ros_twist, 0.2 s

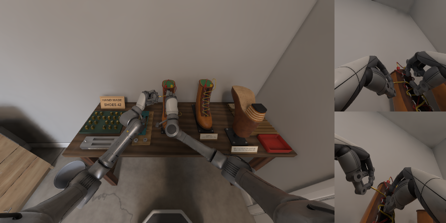R 732 -3 203, 98 9 -19, 19 -4 98, 5, tips 17 35 122, 18 67 123, 7 47 80, -11 43 71. L 737 63 199, 63 -72 -28, -43 -2 -90, 0, tips 18 -43 122, 20 -57 123, 7 -48 70, -11 -46 61. Base. Head 0 42. Camera 139 1 610, 74 0 -67, 0 -100 0

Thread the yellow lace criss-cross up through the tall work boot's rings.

right_twist: {linear: {x: -0.040, y: 0.055, z: 0.012}, angular: {x: -0.16, y: 0.59, z: 0.56}}
right_gripper: {position: 0.005}
right_thumb: {thumb_x: 0.000, thumb_y: 0.000, thumb_z: 0.000}
right_index: {index_x: 0.000, index_y: 0.000, index_z: 0.000}
right_middle: {middle_x: 0.000, middle_y: 0.000, middle_z: 0.000}
right_ring: {ring_x: 0.000, ring_y: 0.000, ring_z: 0.000}
left_twist: {linear: {x: -0.023, y: 0.057, z: 0.004}, angular: {x: 0.27, y: 0.33, z: 0.42}}
left_gripper: {position: 0.000}
left_thumb: {thumb_x: 0.000, thumb_y: 0.000, thumb_z: 0.000}
left_index: {index_x: 0.000, index_y: 0.000, index_z: 0.000}
left_middle: {middle_x: 0.000, middle_y: 0.000, middle_z: 0.000}
left_ring: {ring_x: 0.000, ring_y: 0.000, ring_z: 0.000}
cmd_vel: {linear: {x: 0.000, y: 0.000}, angular: {z: 0.00}}
head: {pan: 0.00, tilt: 0.00}
